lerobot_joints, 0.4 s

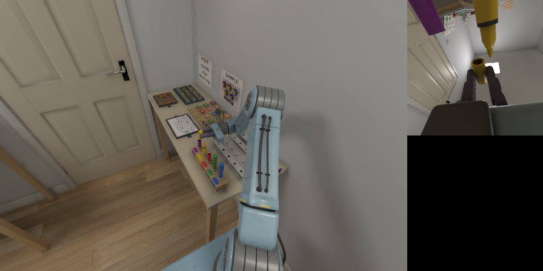R joints 40 53 10 94 25 119 -7, 559 -116 144, 17 99 -1, -99 17 0, 18. Torso joints 491. Camera 15 147 664, 67 -34 -66, -45 -89 0
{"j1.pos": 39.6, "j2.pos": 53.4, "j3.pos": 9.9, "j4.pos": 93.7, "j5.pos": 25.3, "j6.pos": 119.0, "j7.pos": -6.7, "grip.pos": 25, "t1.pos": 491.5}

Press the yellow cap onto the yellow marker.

{"j1.pos": 40.0, "j2.pos": 53.4, "j3.pos": 9.9, "j4.pos": 94.0, "j5.pos": 24.9, "j6.pos": 118.9, "j7.pos": -7.0, "grip.pos": 15, "t1.pos": 491.5}
